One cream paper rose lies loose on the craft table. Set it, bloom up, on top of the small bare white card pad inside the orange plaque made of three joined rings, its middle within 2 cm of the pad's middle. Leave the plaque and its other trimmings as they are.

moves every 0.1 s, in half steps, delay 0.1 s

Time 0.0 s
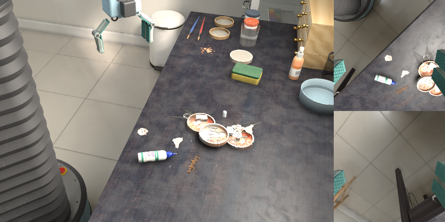C540 R372638330500600500586500552120e342596379 L474616448500600500586500552120e476538505

hold
L502500498
L511506494495500497500e499516504
L526516485491498494500e489548518
L542526476484496491500e486572521
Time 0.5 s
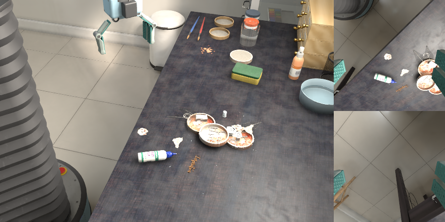C540 R372638330500600500586500552120e342596379 L476617447502600497586500552120e475542506

L554540472480496489500e479592516
L560552471479494488500
L557566469481490485500
L543576470485490484500
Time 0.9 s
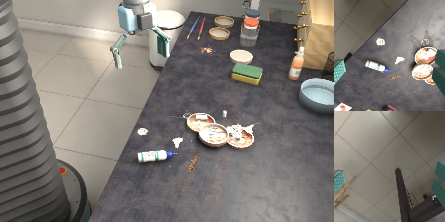C540 R372638330500600500586500552120e342596379 L488628441509598484583502555120e469564508

L525586469492490487500
L506592468497492492500
L488590466499494496500
L473582464502498498500
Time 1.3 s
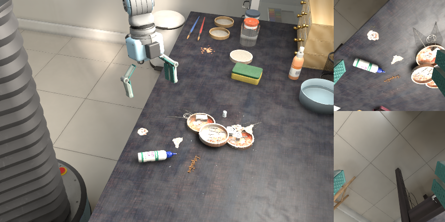C540 R372638330500600500586500552120e342596380 L491644436513597481581501559120e460584502

L465566466502500500500
L466548472502500502500
L476528482502500502500
L488510492
